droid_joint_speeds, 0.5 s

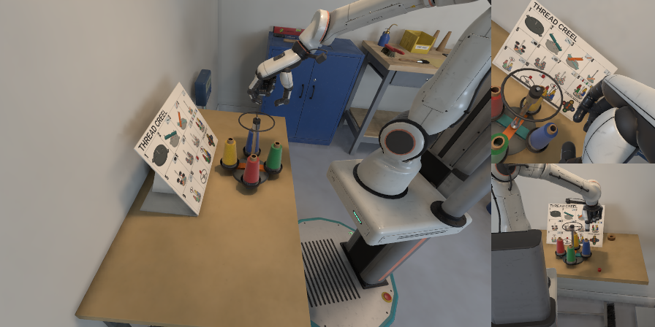R joints 59 -11 130 28 49 -86, 378 -303 249, 0 1 -100, 98 -20 0, 23, tips 24 36 156, 24 98 159, 9 62 107, -14 57 94, -30 55 85. Torso joints 508. Base. Camera 634 458 666, -18 -72 -66, -98 18 8

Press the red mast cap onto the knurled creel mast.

[0.00, 0.00, 0.00, 0.00, 0.00, 0.00, 0.00, -0.006, -0.094, 0.032, 0.021, 0.092, 0.028, 0.001, 0.157, 0.137, 0.000, 0.000, 0.000, 0.000, 0.000, 0.000, 0.000, 0.000, 0.000, 0.000]
